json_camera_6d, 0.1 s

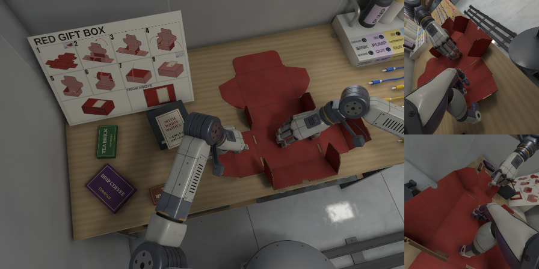R 302 21 967, -2 36 93, -97 22 -11, 81, tips 16 -3 124, 20 91 125, 4 95 125, -13 95 121, -28 95 107. L 67 61 914, -19 40 90, -95 15 -27, 29, tips 17 -16 107, 16 -77 107, 6 -44 74, -10 -40 66, -21 -39 59. Base. Camera 921, 0 -37 -93
{"right": {"position": [0.302, 0.021, 0.967], "rotation": [0.245, 0.905, -0.348, -0.969, 0.222, -0.105], "gripper": 0.081, "thumb": [0.016, -0.003, 0.124], "index": [0.020, 0.091, 0.125], "middle": [0.004, 0.095, 0.125], "ring": [-0.013, 0.095, 0.121], "little": [-0.028, 0.095, 0.107]}, "left": {"position": [0.067, 0.061, 0.914], "rotation": [0.244, 0.903, -0.353, -0.951, 0.152, -0.269], "gripper": 0.029, "thumb": [0.017, -0.016, 0.107], "index": [0.016, -0.077, 0.107], "middle": [0.006, -0.044, 0.074], "ring": [-0.010, -0.040, 0.066], "little": [-0.021, -0.039, 0.059]}, "base": [0.000, 0.000, 0.000]}

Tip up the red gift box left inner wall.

{"right": {"position": [0.305, 0.028, 0.982], "rotation": [0.250, 0.898, -0.361, -0.968, 0.233, -0.092], "gripper": 0.079, "thumb": [0.015, 0.000, 0.124], "index": [0.021, 0.093, 0.125], "middle": [0.004, 0.094, 0.125], "ring": [-0.013, 0.095, 0.121], "little": [-0.028, 0.096, 0.106]}, "left": {"position": [0.095, 0.049, 0.911], "rotation": [0.236, 0.904, -0.356, -0.971, 0.204, -0.127], "gripper": 0.023, "thumb": [0.014, -0.021, 0.104], "index": [0.016, -0.077, 0.107], "middle": [0.006, -0.044, 0.073], "ring": [-0.010, -0.041, 0.066], "little": [-0.021, -0.039, 0.059]}, "base": [0.000, 0.000, 0.000]}
